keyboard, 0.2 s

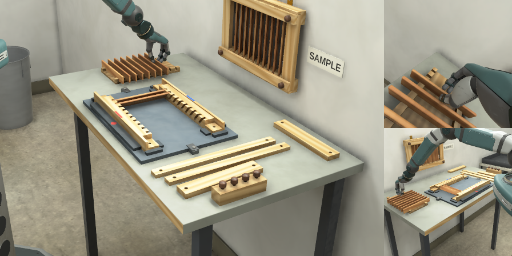R -127 737 2000, -7 99 13, 86 -1 51, 11, tips 15 34 124, 21 60 125, 4 61 125. Base. Camera 763, 1 46 89, 100 -1 0

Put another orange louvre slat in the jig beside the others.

> x8 thumb 1 4 0 index 0 -5 0 middle 0 -4 0
